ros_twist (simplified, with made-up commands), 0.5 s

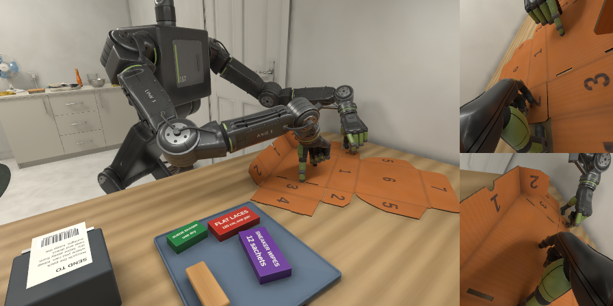R 520 -29 12, 9 0 -100, 14 99 2, 76, tips 14 -17 121, 15 104 124, 6 44 74, -10 40 66, -21 39 60. L 623 208 -1, 16 -7 -98, -30 95 -12, 26, tips 16 -18 106, 17 -75 108, 6 -44 74, -10 -40 66, -22 -39 60. Base. Camera 610 -737 349, -42 83 -38, 90 44 -3

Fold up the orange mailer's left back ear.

right_twist: {linear: {x: 0.000, y: 0.000, z: 0.000}, angular: {x: 0.00, y: 0.00, z: 0.00}}
right_gripper: {position: 0.061}
right_thumb: {thumb_x: 0.000, thumb_y: 0.000, thumb_z: 0.000}
right_index: {index_x: 0.000, index_y: 0.000, index_z: 0.000}
right_middle: {middle_x: 0.000, middle_y: 0.000, middle_z: 0.000}
right_ring: {ring_x: 0.000, ring_y: 0.000, ring_z: 0.000}
right_little: {little_x: 0.000, little_y: 0.000, little_z: 0.000}
left_twist: {linear: {x: 0.000, y: -0.013, z: -0.001}, angular: {x: 0.00, y: 0.00, z: 0.00}}
left_gripper: {position: 0.026}
left_thumb: {thumb_x: 0.000, thumb_y: 0.000, thumb_z: 0.000}
left_index: {index_x: 0.000, index_y: 0.000, index_z: 0.000}
left_middle: {middle_x: 0.000, middle_y: 0.000, middle_z: 0.000}
left_ring: {ring_x: 0.000, ring_y: 0.000, ring_z: 0.000}
left_little: {little_x: 0.000, little_y: 0.000, little_z: 0.000}
cmd_vel: {linear: {x: 0.000, y: 0.000}, angular: {z: 0.000}}
